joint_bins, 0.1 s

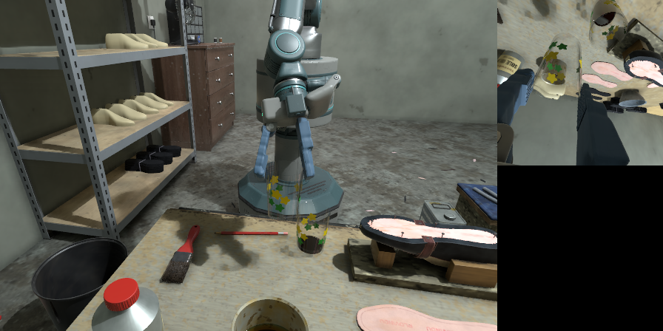R joints 47 66 72 74 15 -81, 638 -552 208, 59 -26 -76, 52 84 13, 72. Torso joints 16. Camera 976 -896 435, -76 50 -41, 55 83 -1

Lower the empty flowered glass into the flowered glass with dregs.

124 124 138 156 125 102 175 128
